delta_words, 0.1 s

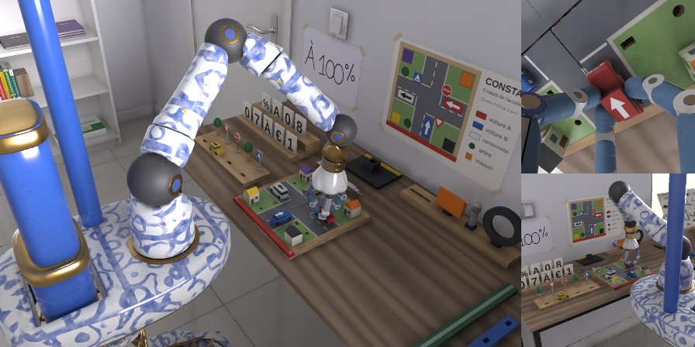R 165 781 941, -9 100 3, 83 9 -54, 18, tips 0 -16 143, 24 11 146, -9 1 143. Base. Camera 827, 0 57 82, 100 0 0

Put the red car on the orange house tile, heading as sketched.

R down 6 close 15t501502499i481488490m507507499 B500500500
